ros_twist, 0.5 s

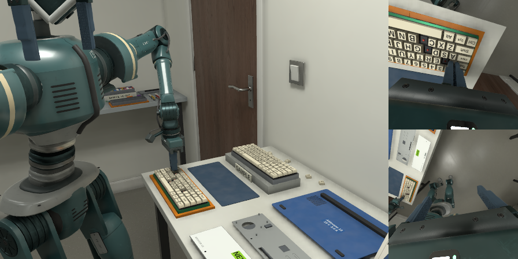R 330 -254 552, 0 0 -100, 0 -100 0, 110. L 148 385 46, 0 1 -100, -71 70 1, 3. Base. Camera 752 -693 599, -41 86 -32, 91 41 -6

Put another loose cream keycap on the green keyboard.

right_twist: {linear: {x: 0.000, y: 0.000, z: 0.000}, angular: {x: 0.00, y: 0.00, z: 0.00}}
right_gripper: {position: 0.110}
left_twist: {linear: {x: 0.035, y: 0.041, z: 0.047}, angular: {x: 0.03, y: -0.04, z: -0.41}}
left_gripper: {position: 0.028}
cmd_vel: {linear: {x: 0.000, y: 0.000}, angular: {z: 0.000}}
